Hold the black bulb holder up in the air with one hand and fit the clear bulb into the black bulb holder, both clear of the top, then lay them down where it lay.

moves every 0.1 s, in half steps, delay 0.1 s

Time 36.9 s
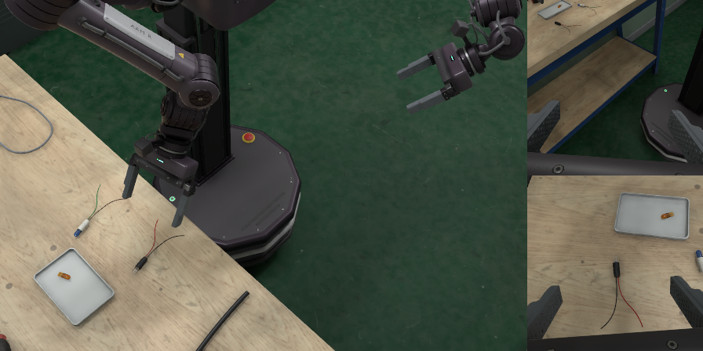C556 R450754399469580448415500552110e421646430 L579735463418556488500521598110e598661547

hold
hold
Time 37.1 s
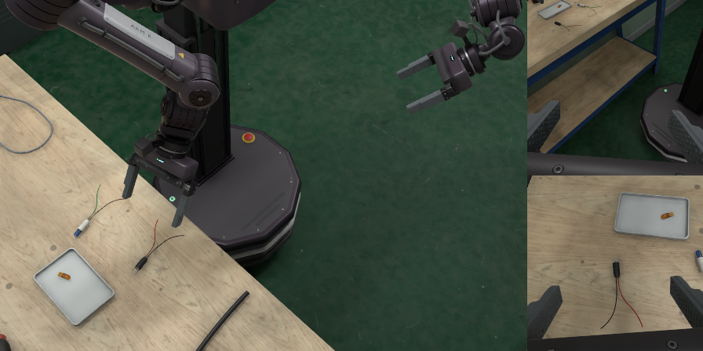C556 R450754399469580448415500552110e421646430 L579735464418556488500521598110e598661547

hold
hold
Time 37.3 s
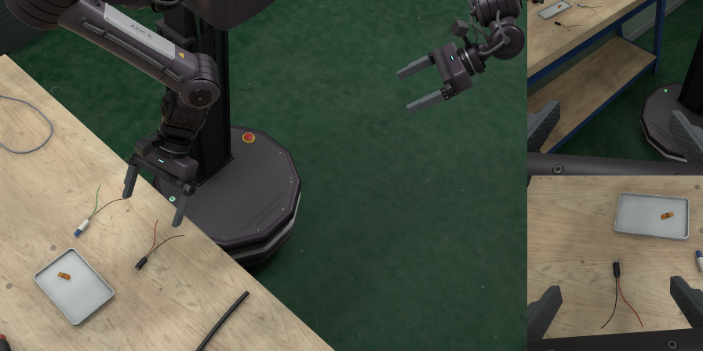C556 R450754399469580448415500552110e421646430 L579735464418556488500521598110e598661547

hold
hold
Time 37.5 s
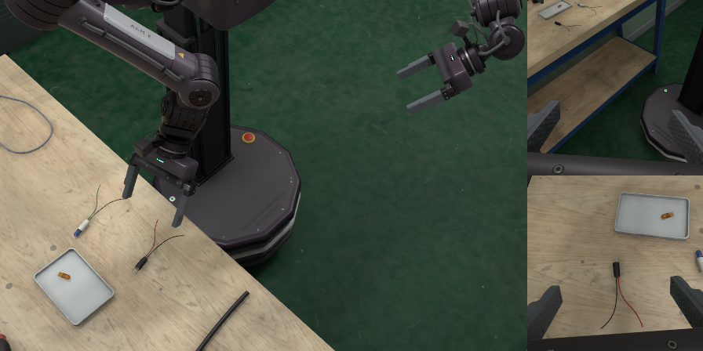C556 R450754399469580448415500552110e421646430 L579735464418556488500521598110e598661547

done
